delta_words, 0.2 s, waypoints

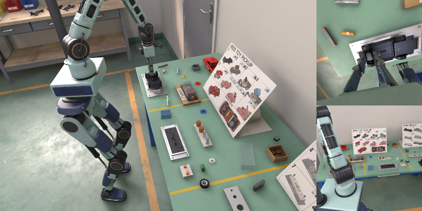R -113 779 1306, 1 100 -1, 20 -1 -98, 26. Base. Camera 835, -6 63 77, 100 9 0

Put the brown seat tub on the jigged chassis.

R right 0 close 1
